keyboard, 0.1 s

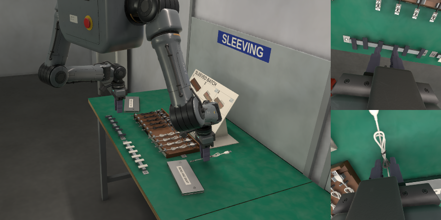R 207 771 1223, 14 99 3, 27 -1 -96, 20. L -218 713 1564, 0 100 0, 42 0 -91, 26. Base. Camera 809, 2 41 91, 100 -4 0

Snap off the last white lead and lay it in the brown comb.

R> a1 r2 i1 l1 x20
